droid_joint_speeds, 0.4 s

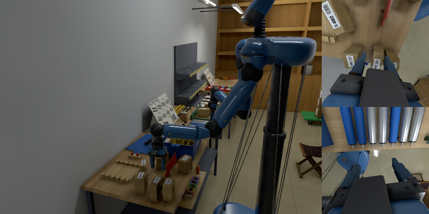R joints 42 -12 130 0 -113 -43, 285 -403 1017, 6 -5 -100, 0 -100 5, 94. L joints 26 29 74 1 -102 -124, 554 439 993, 1 -1 -100, -99 14 -1, 53. Torso joints 824. Base. Camera 253 1554 1700, 23 -93 -30, -97 -23 -2

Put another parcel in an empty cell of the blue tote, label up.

[0.00, 0.00, 0.00, 0.00, 0.00, 0.00, 0.00, 0.20, 0.16, -0.33, -0.02, 0.17, -0.21, 0.43, 0.000, 0.000, 0.000, 0.000]
